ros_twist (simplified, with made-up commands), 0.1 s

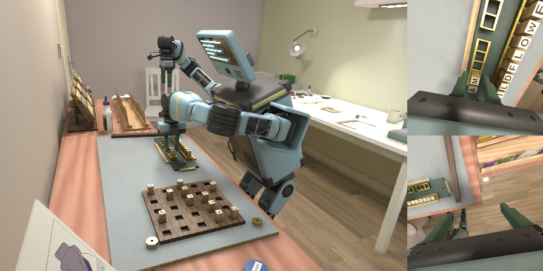R 365 -350 1258, 0 0 -100, 0 -100 0, 110. L 452 45 1044, 0 0 -100, -100 0 0, 33. Base. Camera 761 1087 1509, -38 -86 -35, -92 39 4

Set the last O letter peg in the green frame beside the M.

right_twist: {linear: {x: 0.000, y: 0.000, z: 0.000}, angular: {x: 0.00, y: 0.00, z: 0.00}}
right_gripper: {position: 0.110}
left_twist: {linear: {x: 0.000, y: 0.000, z: 0.000}, angular: {x: 0.00, y: 0.00, z: 0.00}}
left_gripper: {position: 0.033}
cmd_vel: {linear: {x: 0.000, y: 0.000}, angular: {z: 0.00}}
